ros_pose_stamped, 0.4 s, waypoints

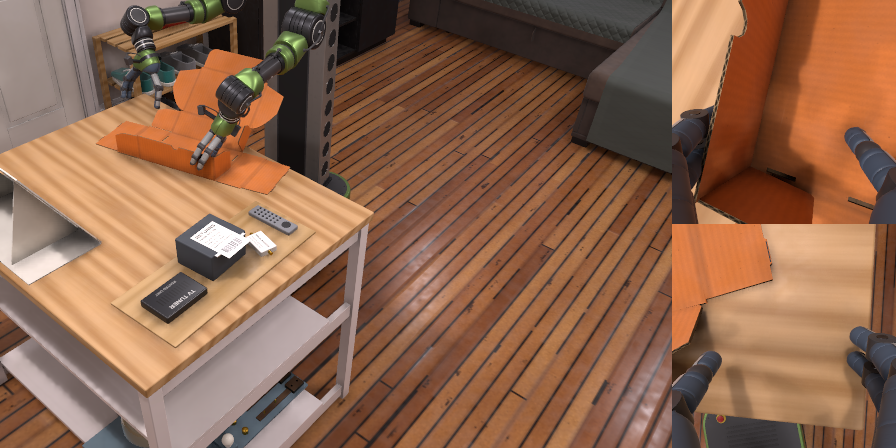R 450 -276 41, 41 -1 -91, -10 -99 -3, 110, tips 0 -64 146, 12 63 147, -12 63 147. L 635 75 39, 35 -37 -86, -94 -17 -31, 100, tips 0 62 145, 12 -54 147, -12 -55 147. Base. Camera 1905 957 1051, -73 -28 -63, -40 91 6
right_pose: {position: {x: 0.4504, y: -0.2760, z: 0.0407}, orientation: {x: -0.976, y: 0.055, z: -0.209, w: 0.006}}
right_gripper: {position: 0.1102}
right_thumb: {thumb_x: 0.0000, thumb_y: -0.0641, thumb_z: 0.1458}
right_index: {index_x: 0.0115, index_y: 0.0635, index_z: 0.1470}
right_middle: {middle_x: -0.0115, middle_y: 0.0628, middle_z: 0.1470}
left_pose: {position: {x: 0.6349, y: 0.0748, z: 0.0388}, orientation: {x: 0.716, y: -0.646, z: 0.264, w: 0.020}}
left_gripper: {position: 0.0998}
left_thumb: {thumb_x: 0.0000, thumb_y: 0.0624, thumb_z: 0.1451}
left_index: {index_x: 0.0115, index_y: -0.0540, index_z: 0.1472}
left_middle: {middle_x: -0.0115, middle_y: -0.0552, middle_z: 0.1472}
base: {forward: 0.0000, left: 0.0000, turn_left: 0.000}

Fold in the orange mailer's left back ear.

right_pose: {position: {x: 0.4751, y: -0.2441, z: 0.0264}, orientation: {x: -0.962, y: -0.005, z: -0.274, w: 0.002}}
right_gripper: {position: 0.1097}
right_thumb: {thumb_x: 0.0000, thumb_y: -0.0639, thumb_z: 0.1458}
right_index: {index_x: 0.0115, index_y: 0.0637, index_z: 0.1470}
right_middle: {middle_x: -0.0115, middle_y: 0.0621, middle_z: 0.1470}
left_pose: {position: {x: 0.6368, y: 0.0760, z: 0.0274}, orientation: {x: 0.712, y: -0.646, z: 0.276, w: 0.000}}
left_gripper: {position: 0.0982}
left_thumb: {thumb_x: 0.0000, thumb_y: 0.0595, thumb_z: 0.1463}
left_index: {index_x: 0.0115, index_y: -0.0561, index_z: 0.1472}
left_middle: {middle_x: -0.0115, middle_y: -0.0552, middle_z: 0.1462}
base: {forward: -0.0002, left: 0.0000, turn_left: 0.000}
